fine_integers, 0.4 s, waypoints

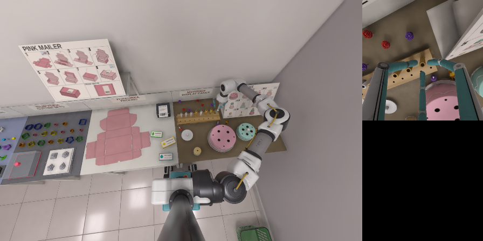R 614 -329 109, 0 0 -100, -75 -66 0, 28, tips 0 -21 200, 18 10 200, -18 10 200. Base. Camera 51 -11 1103, 42 -1 -91, -3 -100 0
61427,-32886,10932,28650,-12859,-10,2845,0,-2069,19971,1779,992,19980,-1814,1020,19980,0,0,0

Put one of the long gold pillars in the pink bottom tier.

61400,-32889,8268,28654,-12883,24,2724,0,-2034,19977,1780,995,19936,-1813,1024,19935,-2,8,1
